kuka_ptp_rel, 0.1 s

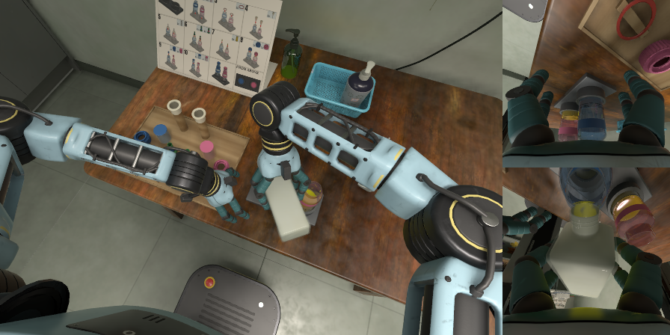R joints 90 10 -98 79 106 -104 123, 403 -42 170, -36 -27 -90, 60 -80 0, 62, tips 19 -37 131, 19 41 131, -19 38 131, -19 -40 131. L joints 77 48 -106 124 57 -55 -60, 389 72 66, 21 -31 -93, 82 57 0, 104, tips 18 60 131, 19 -60 131, -19 -61 131, -19 60 131. Torso joints 678. Base. Camera 211 -41 711, 39 14 -91, 36 -93 1

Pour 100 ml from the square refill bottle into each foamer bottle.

R: PTP_REL {A1 0.54, A2 -0.55, A3 -0.91, A4 -0.79, A5 0.94, A6 0.14, A7 -0.45}
R: GRIP(46.9)
L: PTP_REL {A1 -0.12, A2 -0.07, A3 -0.06, A4 -0.12, A5 -0.15, A6 0.09, A7 0.03}
L: GRIP(104.7)
SET_torso({t1 1.1})
